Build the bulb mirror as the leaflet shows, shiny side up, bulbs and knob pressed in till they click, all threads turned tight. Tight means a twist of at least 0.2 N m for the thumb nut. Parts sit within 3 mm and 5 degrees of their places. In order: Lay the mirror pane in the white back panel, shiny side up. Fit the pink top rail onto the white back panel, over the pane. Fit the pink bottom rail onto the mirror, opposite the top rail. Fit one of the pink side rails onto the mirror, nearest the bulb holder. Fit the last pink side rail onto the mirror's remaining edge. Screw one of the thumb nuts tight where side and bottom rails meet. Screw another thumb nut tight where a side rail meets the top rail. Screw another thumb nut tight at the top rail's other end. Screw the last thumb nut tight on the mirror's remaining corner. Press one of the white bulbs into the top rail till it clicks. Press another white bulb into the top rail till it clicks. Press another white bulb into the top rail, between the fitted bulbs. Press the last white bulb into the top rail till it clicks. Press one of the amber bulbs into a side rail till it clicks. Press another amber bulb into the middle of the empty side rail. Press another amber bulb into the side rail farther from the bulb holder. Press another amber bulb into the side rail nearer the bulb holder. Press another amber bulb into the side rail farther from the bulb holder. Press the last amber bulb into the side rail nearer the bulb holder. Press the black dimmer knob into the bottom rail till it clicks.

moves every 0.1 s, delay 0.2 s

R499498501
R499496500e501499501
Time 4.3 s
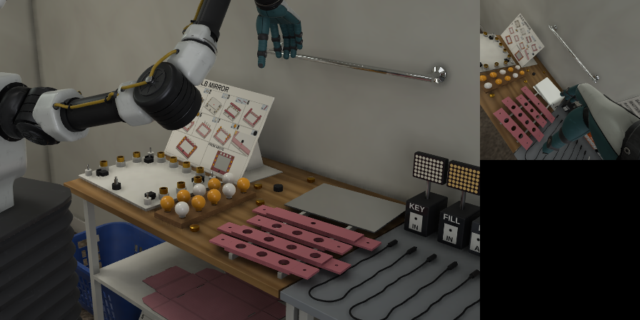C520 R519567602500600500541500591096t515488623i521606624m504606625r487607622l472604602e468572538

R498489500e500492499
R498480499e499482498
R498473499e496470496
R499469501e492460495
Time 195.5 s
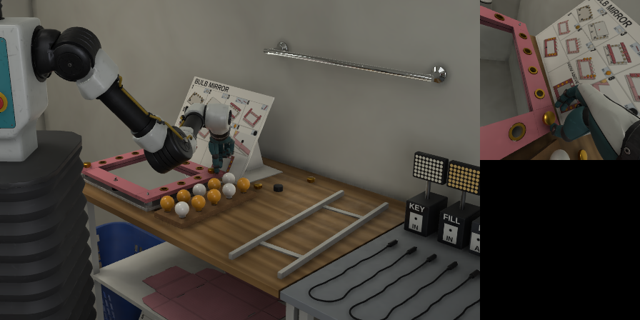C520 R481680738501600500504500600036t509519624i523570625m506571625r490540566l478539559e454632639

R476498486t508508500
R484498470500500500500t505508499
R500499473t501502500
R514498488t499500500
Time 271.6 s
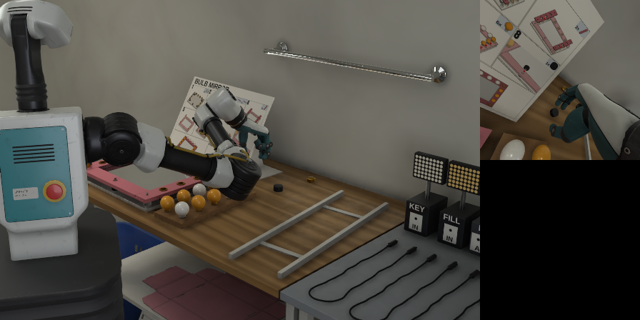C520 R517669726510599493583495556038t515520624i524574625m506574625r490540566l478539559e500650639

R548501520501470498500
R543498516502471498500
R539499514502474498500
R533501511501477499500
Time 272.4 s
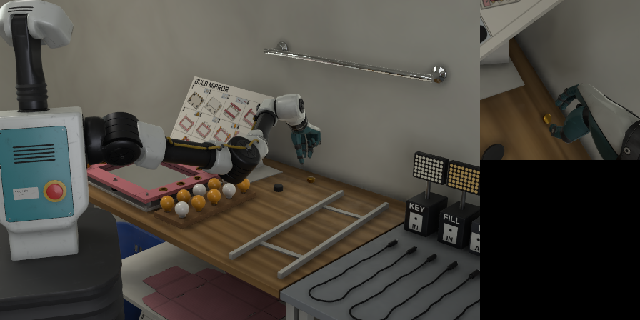C520 R554673740515599500536495593038t515520624i524574625m506574625r490540566l478539559e497641649

hold
hold
R498498498
hold
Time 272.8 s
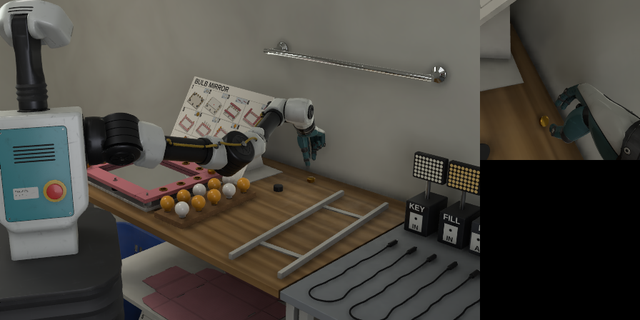C520 R557676742515599502529494596038t515520624i524574625m506574625r490540566l478539559e495640654

hold
hold
R497497497
hold
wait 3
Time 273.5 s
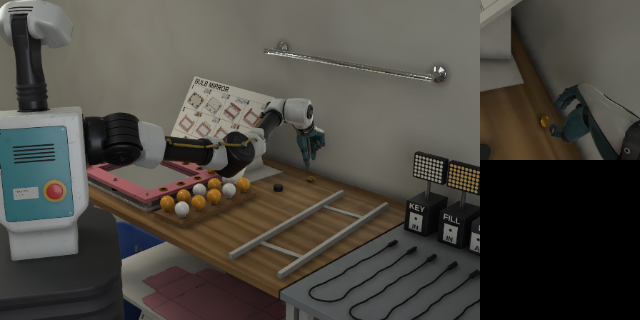C520 R556676742515599502529494595038t515520624i524574625m506574625r490540566l478539559e495640653

R498498497
hold
hold
hold
R500512497501500499500
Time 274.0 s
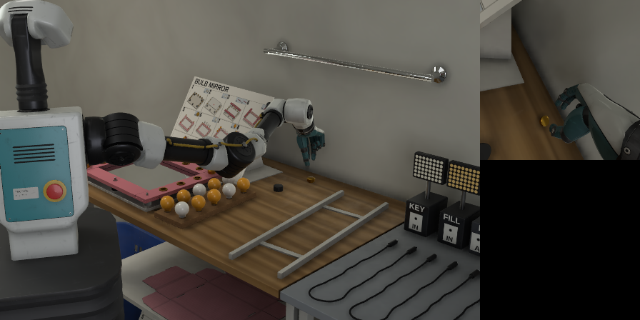C520 R556676741515599502529494596038t515520624i524574625m506574625r490540566l478539559e495640653

R502526495501501499500
R502533495
R501527496
R499519497
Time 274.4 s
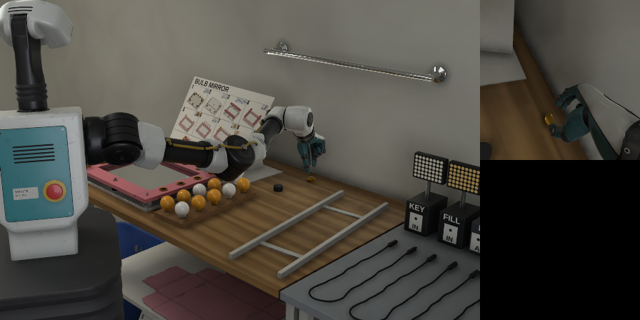C520 R557683741516599502530493595038t515520624i524574625m506574625r490540566l478539559e495642652

R498512498
R498505498
hold
hold
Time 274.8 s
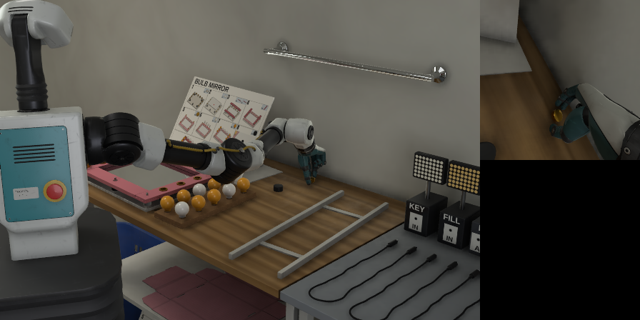C520 R558691741516599503530493595039t515520624i524574625m506574625r490540566l478539559e493644654

hold
Rt500504500i500496500m500495500
hold
Ri500496500m500495500
Rt500504500i500496500m500495500
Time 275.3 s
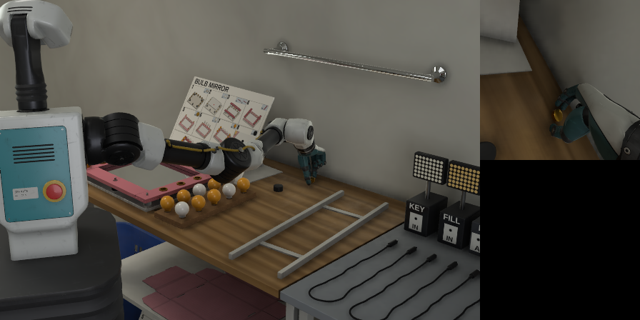C520 R558691741516599502530493595036t515521624i524572625m506571625r490540566l478539559e493644654

Rt500504500i500496500m500495500
Rt500505500i500496500m500495500
Rt501505500i500496500m500495500
Rt501505500i500496500m500495500
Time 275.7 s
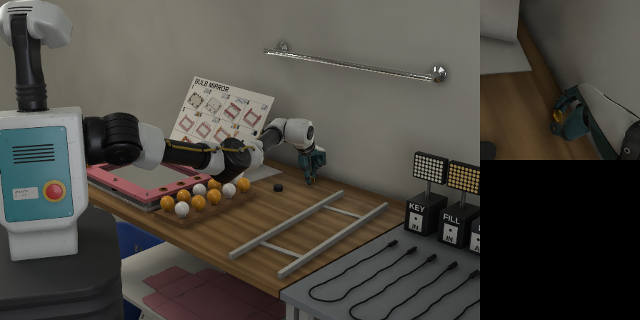C520 R558691741516599502530493595027t514524624i524567625m506565625r490540566l478539559e493644654

Rt501506500i500496500m500500499
Rt501501499i500495500m500501499
Ri500495500
Rt501506499i499499500m500497500
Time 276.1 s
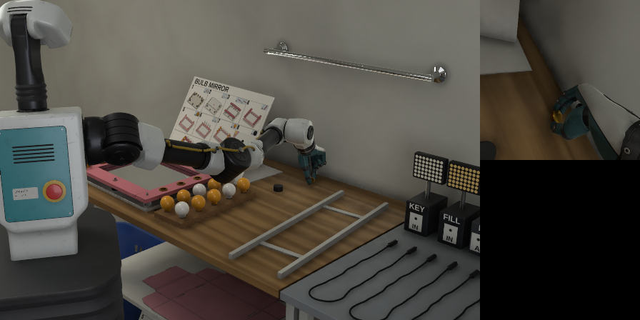C520 R558691740516599502530493595023t514525625i524562625m506564625r490540566l478539559e493644654

Rt501512498i499498499m500495499r500500498l501500499
Rt502517497i498497498m500493498r500500497l501500497
Ri499495498
Ri499494498r500500497
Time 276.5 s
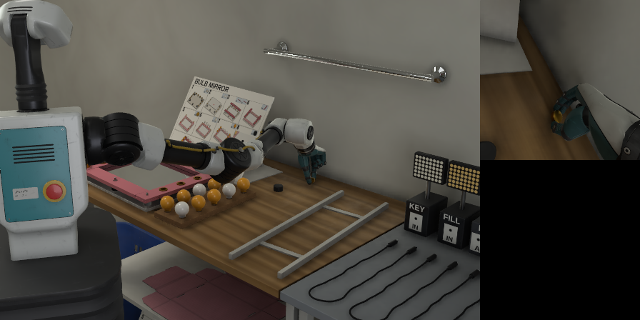C520 R558691741516599502530493595021t514527624i524561626m506563625r490540565l479539559e493644654

Rm499493497r500500497l501501498
Rl501501498
Rr500500497l501501498
R498498498l500500498
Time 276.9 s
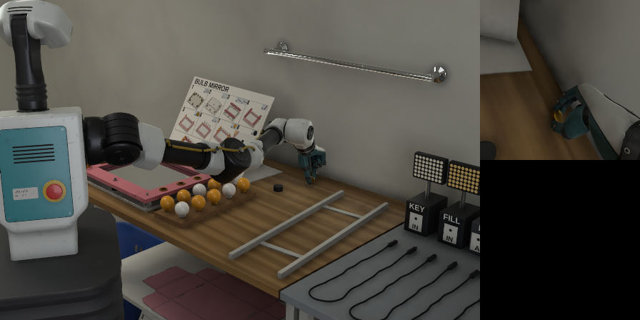C520 R558691741516599502530493595019t514528624i524561625m506563625r490540561l479540555e493644654

R498493498r500501497l500500498
R498486498
R498472497t501512497i499496499m500494498r500501498l500501498
R497459496501501500500t501510498i499497499m501495498r500501498
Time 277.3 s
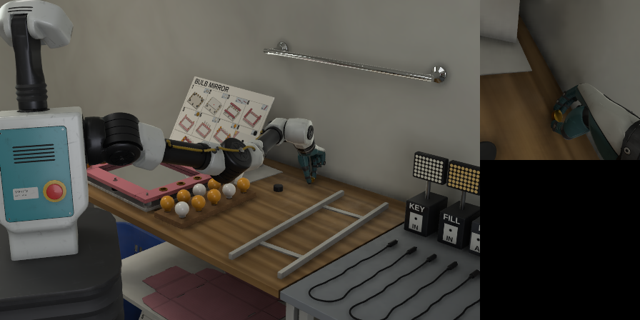C520 R558690741516599502530493595019t515528624i524561625m506563625r490540559l479540553e493644654

R491449494500504500500
R484446493500509500500t500510498r500501499l500501499
R474448490500516500500i499496499r500501499
R467452487500521500500t500512497i499495499m499493498
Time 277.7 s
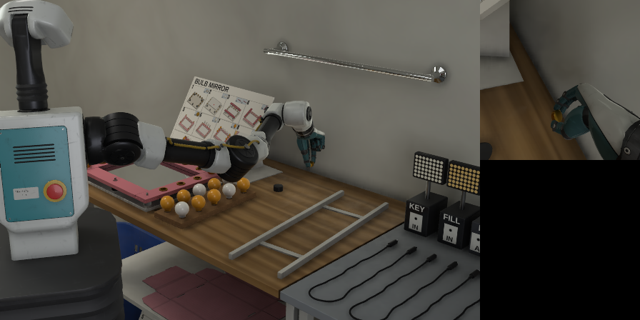C520 R556674740516599502533493594020t515528625i524562625m507563625r490541557l478541551e497642650

R457455484500523500500t501513496i499494498m499493497r499501499
R449457483500524501500t501514496m499492497
R441465483500519501500
R436476485500512501500
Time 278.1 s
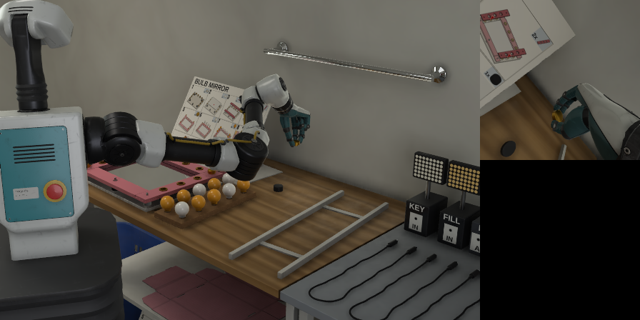C520 R539654734517599497561492579019t514528624i523561625m506563625r490543556l478542551e504637641

R432488490500499500500t501513497
R430498497500486501500
R434504505499475501500
R441506511499470501500
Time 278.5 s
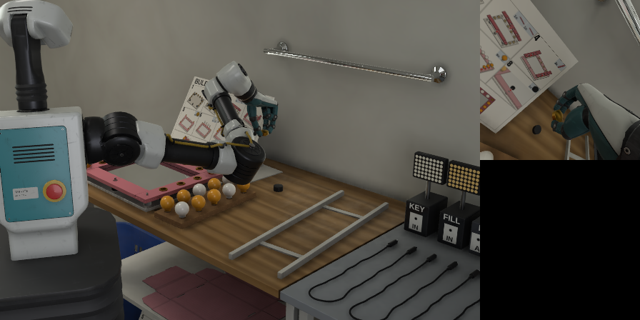C520 R516648731517599498565491575019t514528624i523561625m506563625r489543556l478542551e502640642

R448506516499467501500
R455505517499466500500
R462503517500466500500
R468502516500466500500
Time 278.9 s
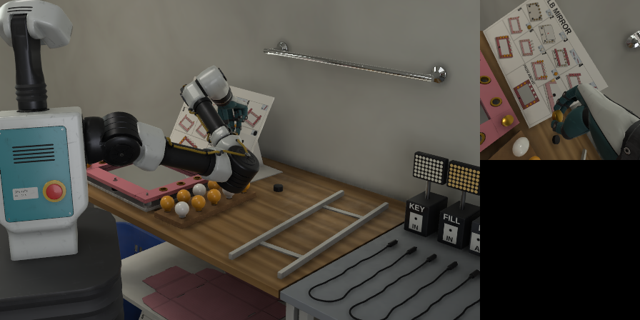C520 R494651735516599503530493595019t514528624i523560625m506563625r489543556l478542551e498647644

R475505514500466501500
R481508513500466501500
R491514508500467501500
R499521503500467500500t500513497i500496499
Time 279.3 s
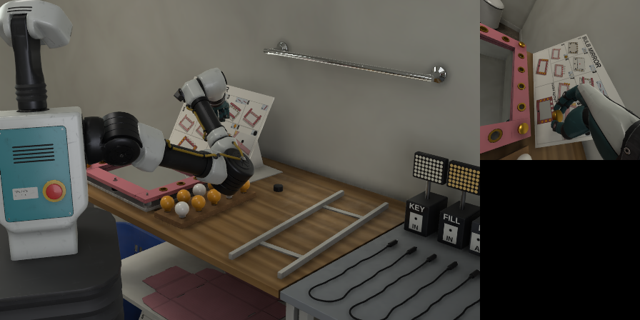C520 R481654742513599510477493597019t514528624i523560625m506563625r489543556l478542551e495649647

R510528496501469500500
R519534490501473501500
R522531488500480501500
R517522490500486501500
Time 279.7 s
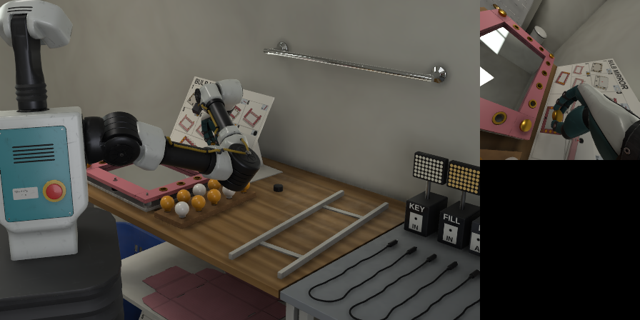C520 R482664743509599514442494582019t514528625i524561625m506563625r489543556l478542551e499646644

R508511494500493500500
R503503497500497500500t499509498i499498499m500493497
R500499498
hold
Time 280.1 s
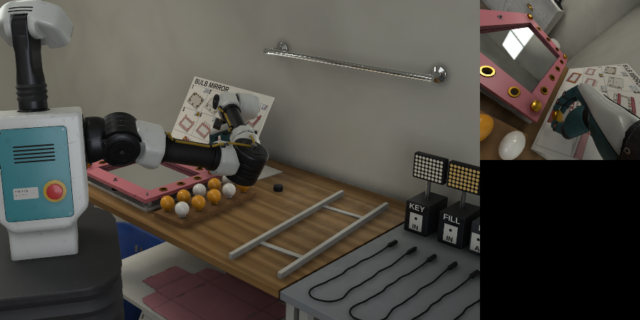C520 R488672740505599515429493570019t514528625i524561625m506563625r489543556l478542551e504640639

hold
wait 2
R500498499
hold
R500498499
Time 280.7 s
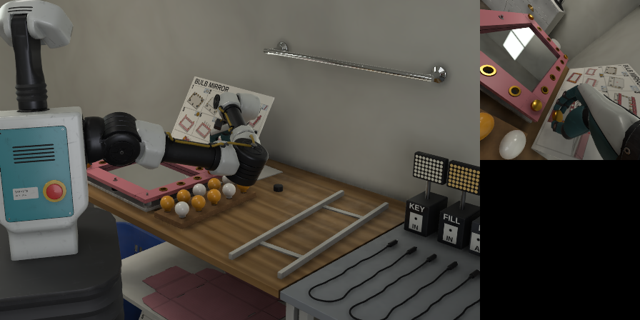C520 R488672740505599515429493570019t514528625i524561625m506563625r489543556l478542551e504640639

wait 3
R499496499
R499490498e498497501
R499483498e496492501
R500476498501500500500e494488501
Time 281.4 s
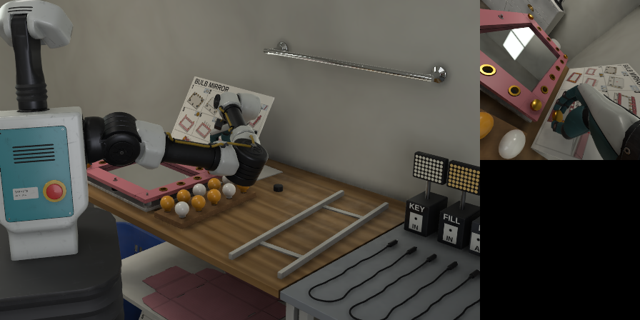C520 R488672740505599515429493570019t514528625i524561625m506563625r489543556l478542551e503640639

R499473498e492487503
R499469499e492485504
R499470499e492485505
R499476499e493486503
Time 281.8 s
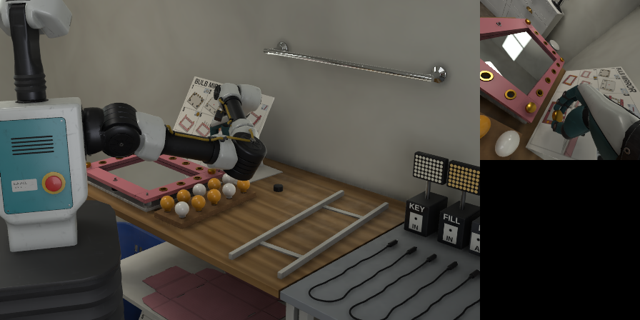C520 R488662740505599516429492570019t514528625i524561625m506563625r489543556l478542551e501634640

R499478499500500499500e493486503
R499478499e494484502
R499477499e494483502
R499476498e494482502
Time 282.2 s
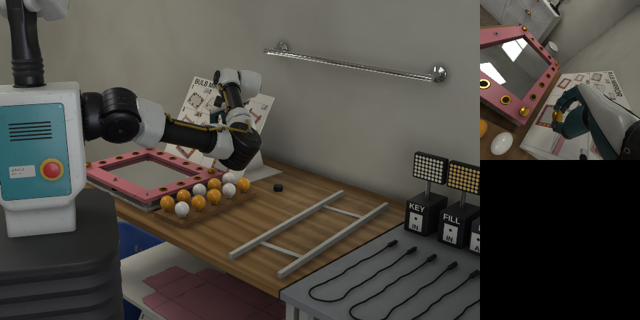C520 R488654740505599516429492570019t514528625i524561625m506563625r489543556l478542551e499629641

R499477499e494482502
R499478499e495481502
R499477499e495480502
R499476499e495479502
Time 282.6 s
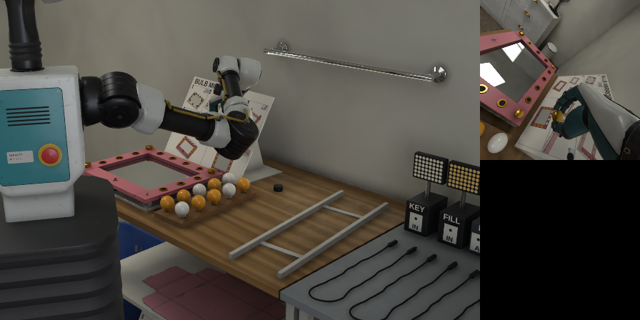C520 R488645740505599516429493570019t514528625i524561625m506563625r489543556l478542551e497622642

R499475499e495478502
R499475498e496478502
R499477498t501509498i500499500e496479502
R499479499e496480502
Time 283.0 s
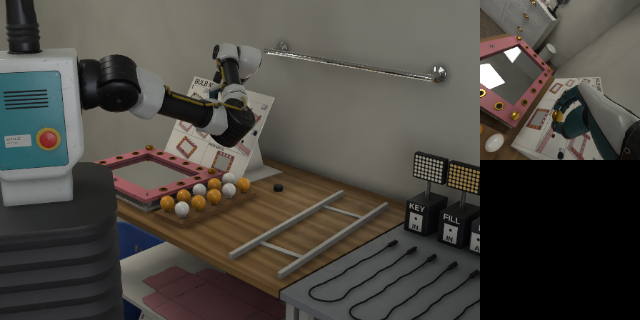C520 R488635740505599516429493570019t514528625i524561625m506563625r489543556l478542551e494612642

R499482499e496480501
R499487499e497484500
R499494498
hold
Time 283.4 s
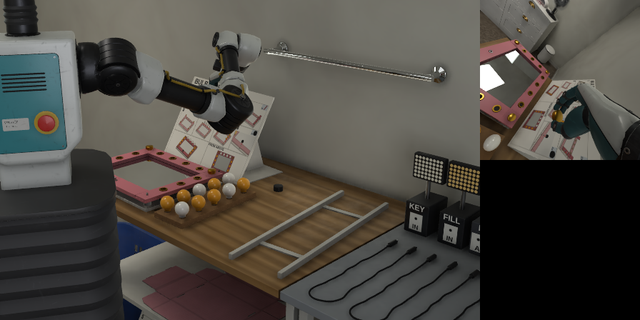C520 R489628740505599516429493570019t514528625i524561625m506563625r489543556l478542551e493606643

Rt499510498i500498500
hold
Rt499511497
Rt500511497m500492497
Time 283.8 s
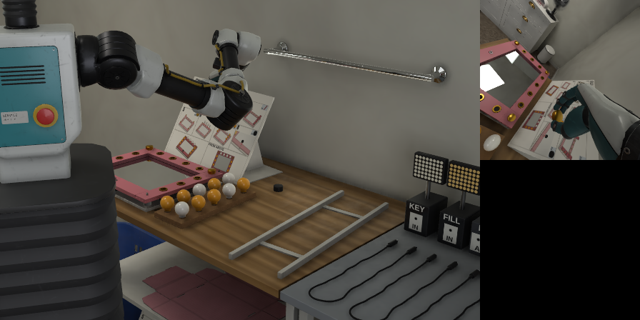C520 R489628740505599516429493570019t514528625i524561625m506563625r489543556l478542551e493604642

Ri499498499 B499503500
Ri499497499m500492496 B498512499
B496525498
B493538498
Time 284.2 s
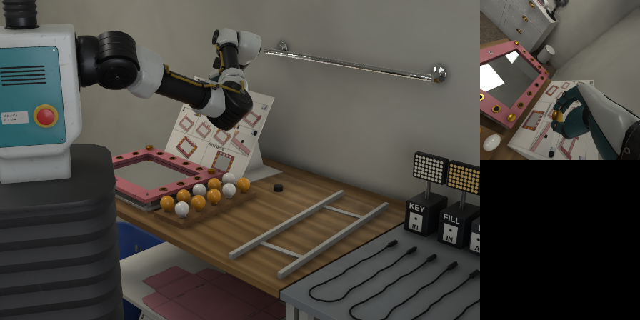C520 R488628740505599516429493570019t514528625i524561625m506563625r489543556l478542551e493604642

R493493496500500499500 B491548497
R496495497 B490555497
B490557496
B490555497
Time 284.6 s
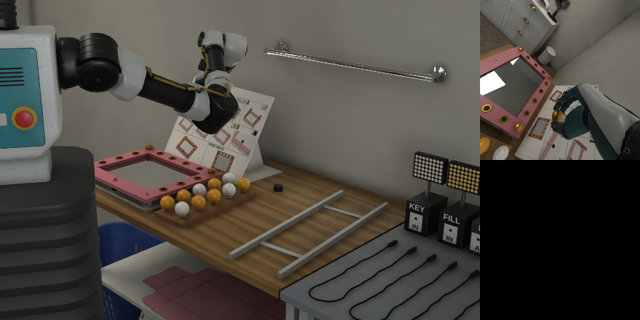C520 R476628734506599515430493571019t514528625i524561625m506563625r489543556l478542551e480604635

R503500500 B491550497
B493541498
B495529498
B497514499
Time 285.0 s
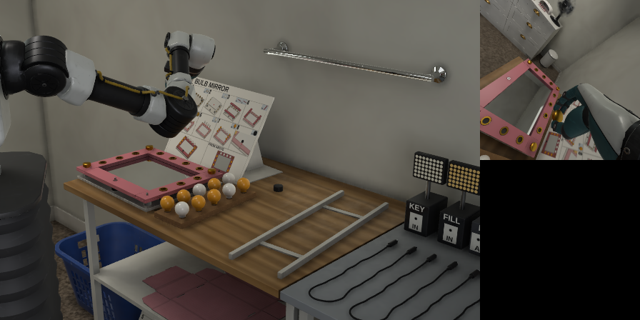C520 R453627722506599515430493571019t514528625i524561625m506563625r489543556l478542551e455604624

hold
hold
hold
R496496499500500500500
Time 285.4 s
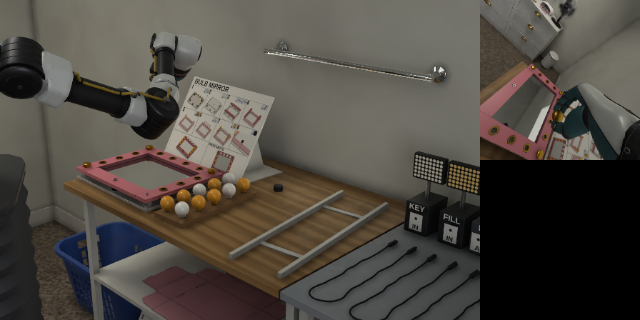C520 R448627720506599515431493572019t514528625i524561625m506563625r489543556l478542551e451604622

hold
hold
R499498498
hold
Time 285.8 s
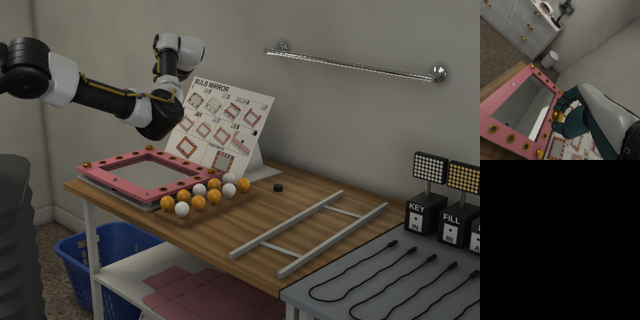C520 R449627720506599515431493572019t514528625i524561625m506563625r489543556l478542551e452604622

hold
hold
R496505494500497500500
R492515488500493500500
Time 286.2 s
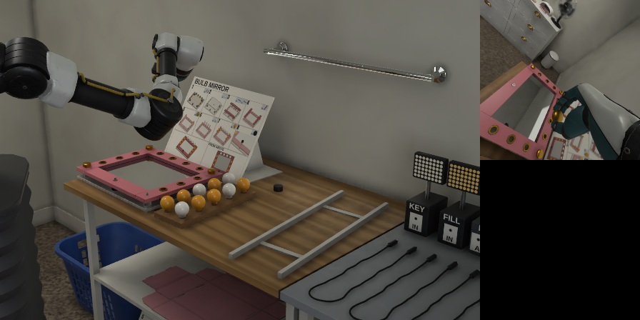C520 R449627720506599515431493572019t514528625i524561625m506563625r489543556l478542551e452604622

R487531478500486500500
R483543470500480500500
R480553464500477500500
R479555462500476501500t501513497m500492497
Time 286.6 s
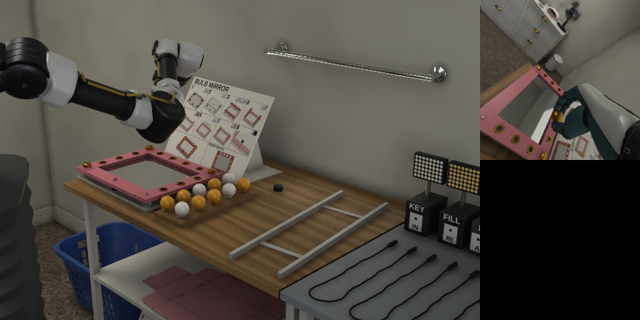C520 R447634716504599516424493565019t514528625i524561625m506563625r489543556l478542551e454605618

R478556462500475501500i500497499
R478556463499475500500m499491497
R481550469499479500500
R486540477499484500500
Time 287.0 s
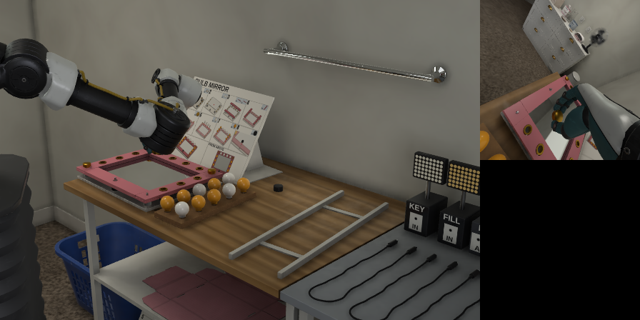C520 R439656702499599516407493536019t514528625i524561625m506563625r489543556l478542551e457609609

R492527486500491500500
R496516493500496500500
R498507498
hold
